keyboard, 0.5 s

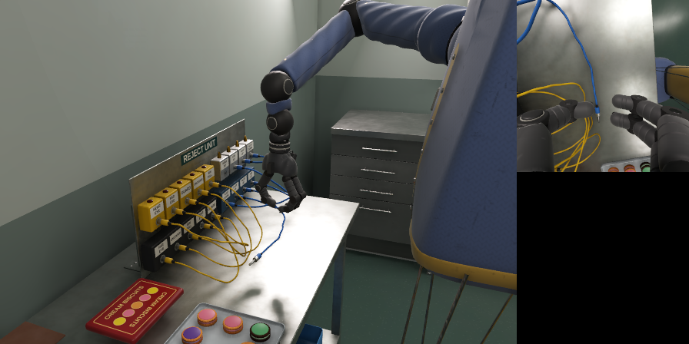R 50 550 1180, -2 100 -3, 77 -1 -63, 24, tips 0 -24 158, 15 23 160, -15 23 160. Base. Camera 689, -1 35 94, 100 2 0

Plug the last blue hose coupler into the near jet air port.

> a45 f75 s37 i1 q8
